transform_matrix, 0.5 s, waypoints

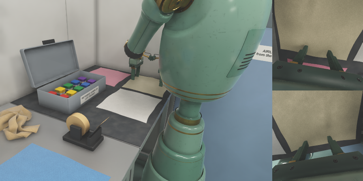R 259 -117 39, 0 0 -100, 39 -92 -1, 59. L 429 -51 36, 0 0 -100, -37 93 0, 59. Base. Camera -351 743 455, 63 -66 -42, -69 -72 9
right matrix: 0.922 0.388 -0.005 0.259 0.388 -0.922 0.004 -0.117 -0.003 -0.005 -1.000 0.039; gripper: 0.059
left matrix: -0.928 -0.372 0.002 0.429 -0.372 0.928 -0.001 -0.051 -0.001 -0.001 -1.000 0.036; gripper: 0.059
base: 0.000 0.000 0.000

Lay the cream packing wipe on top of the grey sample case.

right matrix: 0.922 0.387 -0.004 0.260 0.387 -0.922 0.001 -0.121 -0.004 -0.002 -1.000 0.038
left matrix: -0.927 -0.375 0.003 0.428 -0.375 0.927 -0.001 -0.056 -0.002 -0.002 -1.000 0.037
